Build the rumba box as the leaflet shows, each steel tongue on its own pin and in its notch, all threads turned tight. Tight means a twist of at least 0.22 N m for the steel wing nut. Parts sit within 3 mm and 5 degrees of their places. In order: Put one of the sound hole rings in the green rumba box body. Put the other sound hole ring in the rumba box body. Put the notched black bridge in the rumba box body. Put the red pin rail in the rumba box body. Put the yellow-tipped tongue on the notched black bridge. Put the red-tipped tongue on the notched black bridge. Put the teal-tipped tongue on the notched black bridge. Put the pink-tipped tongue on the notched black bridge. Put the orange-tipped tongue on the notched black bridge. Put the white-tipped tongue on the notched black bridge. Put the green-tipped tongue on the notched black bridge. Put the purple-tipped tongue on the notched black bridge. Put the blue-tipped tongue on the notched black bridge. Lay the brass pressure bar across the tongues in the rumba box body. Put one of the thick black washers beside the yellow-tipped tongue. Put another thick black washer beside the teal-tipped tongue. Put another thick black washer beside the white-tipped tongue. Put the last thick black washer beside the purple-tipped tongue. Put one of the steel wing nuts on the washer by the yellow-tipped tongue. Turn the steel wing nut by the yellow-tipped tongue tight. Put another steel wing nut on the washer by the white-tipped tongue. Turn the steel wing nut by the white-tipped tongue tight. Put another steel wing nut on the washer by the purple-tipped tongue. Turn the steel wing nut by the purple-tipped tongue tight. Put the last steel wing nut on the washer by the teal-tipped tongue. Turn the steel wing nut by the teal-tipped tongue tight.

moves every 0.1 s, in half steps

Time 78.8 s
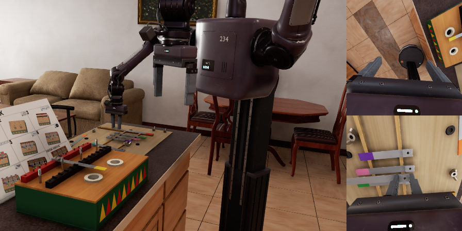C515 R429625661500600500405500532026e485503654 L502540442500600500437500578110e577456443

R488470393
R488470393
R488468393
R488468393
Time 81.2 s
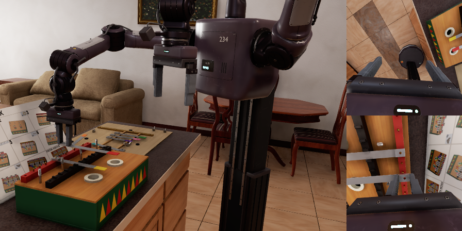C515 R408600521500600500405500532026e442506580 L502540442500600500437500578110e577456443

R497528465
R500520490
R502504500
hold
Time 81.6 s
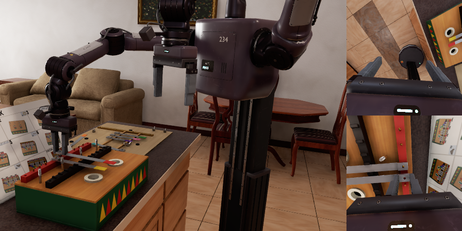C515 R407605514500600500405500532026e442509574 L502540442500600500437500578110e577456443

hold
hold
hold
R504500503
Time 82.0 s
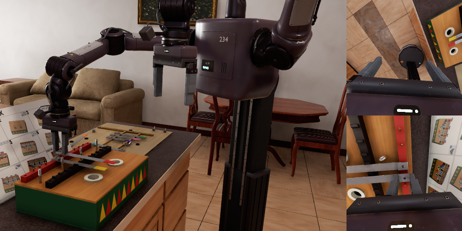C515 R407605514500600500405500532026e442509574 L502540442500600500437500578110e577456443

R505504505498502500500
R505508505
R504510503
R502512500
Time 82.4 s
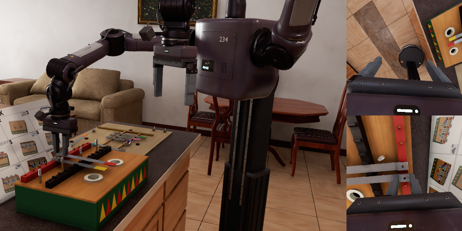C515 R407607514500600499405500533026e442510575 L502540442500600500437500578110e577456443

R502512500
R504508501
hold
hold
R504500501500500500510
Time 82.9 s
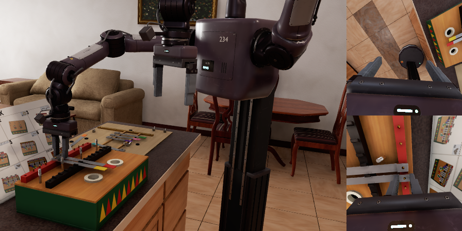C515 R407609514500600499405500532026e443511574 L502540442500600500437500578110e577456443

R504500501500500500508
hold
hold
hold
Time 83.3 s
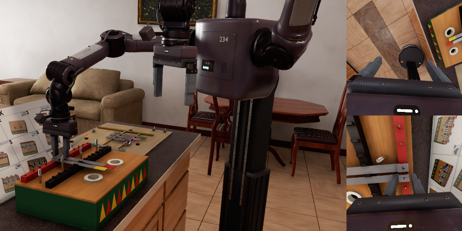C515 R407609514500600499405500532033e443511574 L502540442500600500437500578110e577456443

hold
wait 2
R505476507
R508450515
R520438543500504500500
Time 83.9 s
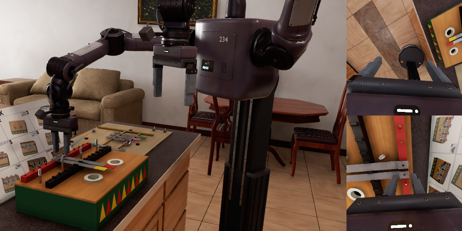C515 R407604515500600499405500532034e442508577 L502540442500600500437500578110e577456443

R533444576e498458581
R540462595500504500500e504460596
R545480602500506500504e510480598 Le490502500
R547494604502506500500
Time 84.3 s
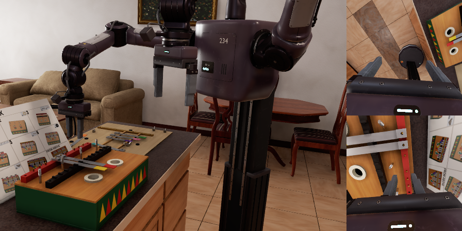C515 R416596534500600499407500536034e443501599 L502540442500600500437500578110e577457444

R546498600500506500500
R546508600502506498500
R544510598502504498500
R544524596500504500500
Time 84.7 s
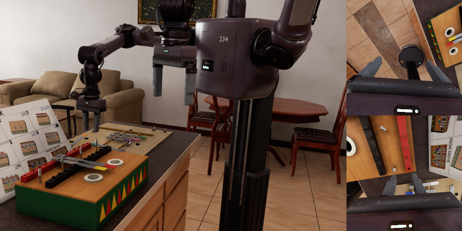C515 R424597553500600500408500539038e451504621 L502540442500600500437500578110e577456443

R545540594500504500500
R543548591500504500500
R541550591500504500500
R541550589502504500500
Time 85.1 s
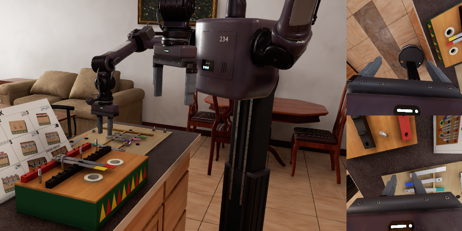C515 R433606574500600499409500542038e463508639 L502540442500600500437500578110e577456443

R542550587502504500500
R541550589500504500500e562508548
R540550587500504500500
R537544578500504500500
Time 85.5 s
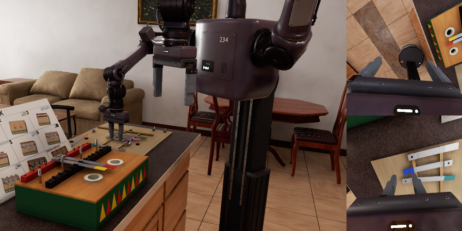C515 R442619596500600500411500545038e477510649 L502540442500600500437500578110e577457443

R532536568
R518520539
R508506513
hold
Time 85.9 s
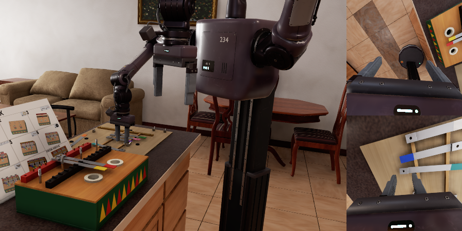C515 R447624606500600500411500546038e482509653 L502540442500600500437500578110e577457443

hold
R500516498
R502536498e461496478
R504544499e454496473
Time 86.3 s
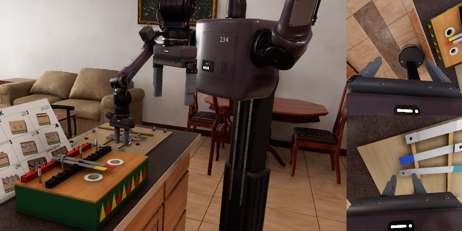C515 R447628605500600500411500546038e479508651 L502540442500600500437500578110e577456443

R502540498e459502474
R502524498
R502510498
hold
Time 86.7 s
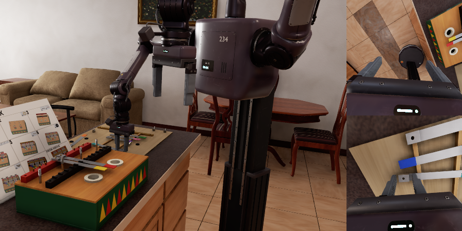C515 R446635605500600500411500546038e473508647 L501540442500600500437500578110e577456443

R504498501500502500500
R504498501500502500462
hold
hold
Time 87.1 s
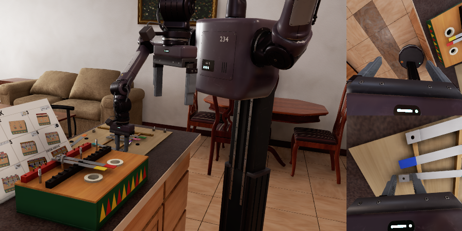C515 R447635605500600500412500547038e473508647 L502540442500600500437500578110e577456443

hold
hold
hold
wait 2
R505478495500496500500
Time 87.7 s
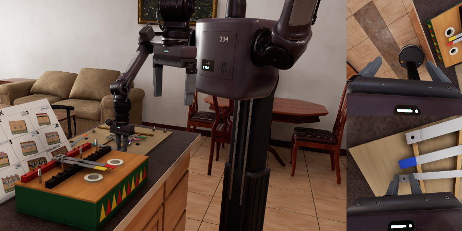C515 R447635605500600500412500547026e473508647 L502540442500600500437500578110e577456443

R510458487500488500500
R521442469500472502500
R534432448500456502500
R542428436502446500500
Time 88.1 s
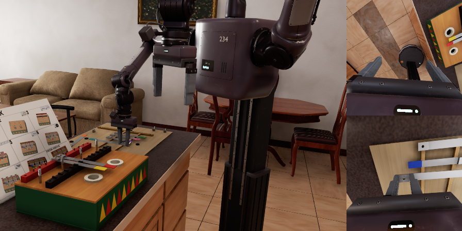C515 R450623599500600499404500528026e478507650 L502540442500600500437500578110e577456443

R543428432502442500500
R541430429500440500500
R539432429500438498500
R537440431500434498500
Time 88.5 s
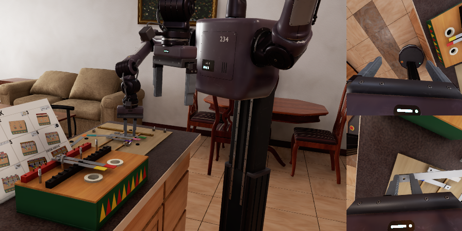C515 R458610585500600500401500488026e475507648 L502540442500600500437500578110e577456443

R533452430500432500500
R526464431500432500500
R520476432500432500500
R514486435500432500500
